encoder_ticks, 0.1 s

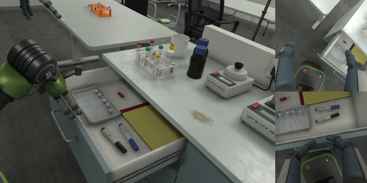R joints 1 -15 140 32 -90 108, 429 -183 152, 39 -12 -91, -29 -96 0, 27, tips 0 -22 146, 12 22 147, -12 21 147. L joints 9 18 135 44 -107 128, 544 211 319, 45 1 -89, 38 -91 18, 126, tips 0 75 145, 12 -74 147, -12 -74 147. Torso joints 388. Camera 159 -677 590, 62 56 -55, 71 -70 10
2057,1873,3645,2412,1022,3274,27,0,-22,146,12,22,147,-12,21,147,2150,2253,3588,2546,833,3504,126,0,75,145,12,-74,147,-12,-74,147,388

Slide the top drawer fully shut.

2094,1693,3692,2416,1184,3145,28,0,-23,146,12,22,146,-12,21,147,2149,2253,3587,2545,834,3504,126,0,75,145,12,-74,147,-12,-74,147,388
